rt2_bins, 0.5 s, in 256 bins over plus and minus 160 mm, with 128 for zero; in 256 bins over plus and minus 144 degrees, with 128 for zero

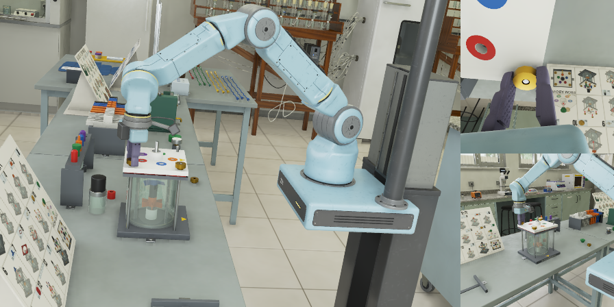R 640 190 983, 0 0 -100, -32 95 0, 25. Base. Camera 664 1474 1421, -19 -94 -29, -98 16 12

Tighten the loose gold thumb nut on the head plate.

0 138 124 128 128 128 71 201 128 128 128
